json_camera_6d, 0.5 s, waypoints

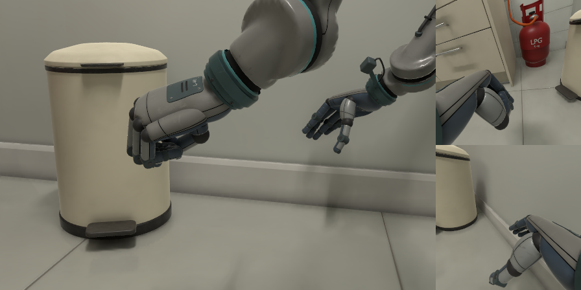R 217 -14 899, -49 86 10, -35 -30 89, 93, tips 15 -10 122, 21 103 119, 4 105 123, -13 105 119, -28 101 98. L -73 21 531, -20 77 60, 98 10 19, 0, tips 22 -45 80, 18 -50 119, 6 -36 86, -9 -31 78, -20 -32 71. Camera 413, 0 -97 -25
{"right": {"position": [0.217, -0.014, 0.899], "rotation": [-0.798, -0.405, -0.447, -0.347, -0.298, 0.889], "gripper": 0.093, "thumb": [0.015, -0.010, 0.122], "index": [0.021, 0.103, 0.119], "middle": [0.004, 0.105, 0.123], "ring": [-0.013, 0.105, 0.119], "little": [-0.028, 0.101, 0.098]}, "left": {"position": [-0.073, 0.021, 0.531], "rotation": [-0.087, -0.628, 0.774, 0.976, 0.101, 0.191], "gripper": 0.000, "thumb": [0.022, -0.045, 0.080], "index": [0.018, -0.050, 0.119], "middle": [0.006, -0.036, 0.086], "ring": [-0.009, -0.031, 0.078], "little": [-0.020, -0.032, 0.071]}}

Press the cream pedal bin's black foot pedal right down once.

{"right": {"position": [0.217, -0.014, 0.899], "rotation": [-0.797, -0.405, -0.447, -0.348, -0.297, 0.889], "gripper": 0.093, "thumb": [0.015, -0.010, 0.122], "index": [0.021, 0.103, 0.119], "middle": [0.004, 0.105, 0.123], "ring": [-0.013, 0.105, 0.119], "little": [-0.028, 0.101, 0.098]}, "left": {"position": [-0.141, 0.062, 0.697], "rotation": [0.412, -0.404, 0.817, 0.877, 0.419, -0.235], "gripper": 0.000, "thumb": [0.021, -0.046, 0.080], "index": [0.018, -0.050, 0.119], "middle": [0.006, -0.036, 0.087], "ring": [-0.009, -0.031, 0.078], "little": [-0.019, -0.032, 0.071]}}
